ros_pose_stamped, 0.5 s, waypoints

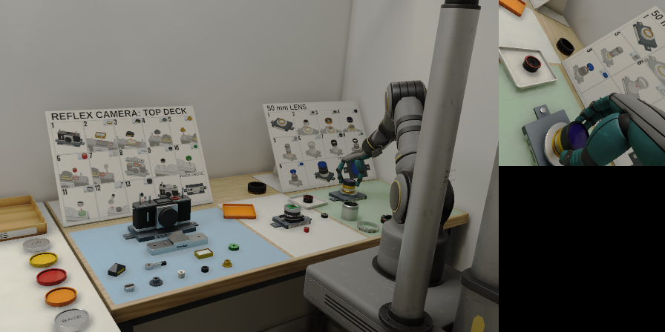R 517 -276 55, 0 0 -100, 92 38 0, 39, tips 12 12 104, 18 64 106, 3 64 105. Base. Camera -487 790 499, 80 -54 -28, -55 -84 6
pose: {position: {x: 0.5168, y: -0.2760, z: 0.0553}, orientation: {x: 0.555, y: 0.832, z: 0.001, w: 0.000}}
gripper: {position: 0.0392}
thumb: {thumb_x: 0.0123, thumb_y: 0.0124, thumb_z: 0.1043}
index: {index_x: 0.0183, index_y: 0.0643, index_z: 0.1058}
middle: {middle_x: 0.0033, middle_y: 0.0641, middle_z: 0.1054}
base: {forward: 0.0000, left: 0.0000, turn_left: 0.000}

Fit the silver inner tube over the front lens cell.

pose: {position: {x: 0.5003, y: -0.2602, z: 0.0814}, orientation: {x: 0.555, y: 0.832, z: 0.001, w: 0.001}}
gripper: {position: 0.0600}
thumb: {thumb_x: 0.0123, thumb_y: 0.0024, thumb_z: 0.1043}
index: {index_x: 0.0183, index_y: 0.0753, index_z: 0.1058}
middle: {middle_x: 0.0033, middle_y: 0.0751, middle_z: 0.1054}
